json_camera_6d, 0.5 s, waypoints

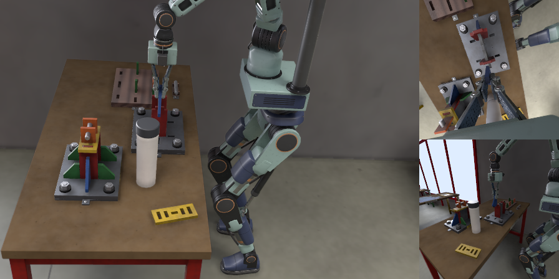R -174 -168 1739, -11 81 57, 99 5 12, 9. Base. Camera 1839, 10 -82 -56
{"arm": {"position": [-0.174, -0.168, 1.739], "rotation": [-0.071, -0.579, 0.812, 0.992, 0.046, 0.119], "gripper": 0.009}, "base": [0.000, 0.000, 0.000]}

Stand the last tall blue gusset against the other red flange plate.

{"arm": {"position": [-0.183, -0.081, 1.794], "rotation": [-0.083, -0.571, 0.817, 0.991, 0.036, 0.126], "gripper": 0.000}, "base": [0.000, 0.000, 0.000]}
